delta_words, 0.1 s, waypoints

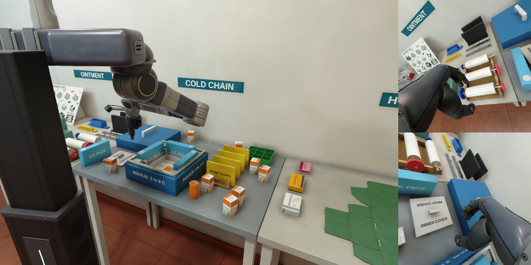R -341 436 1087, 0 100 0, -30 0 95, 43, tips 15 18 124, 24 76 125, 7 76 125, -10 40 66, -22 39 60. L -741 337 1067, 0 100 0, -13 0 -99, 48, tips 15 -15 124, 23 -78 125, 6 -78 125, -10 -40 66, -21 -39 60. Base. Camera 589, 0 36 93, 100 0 0

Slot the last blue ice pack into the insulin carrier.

R left 68 away 6 ccw 13 open 2t500499500i500500500r500500500l500500500 L right 0 tipaway 0 open 1t500501500i500500500m501500500r500500501l501500500 B500500500
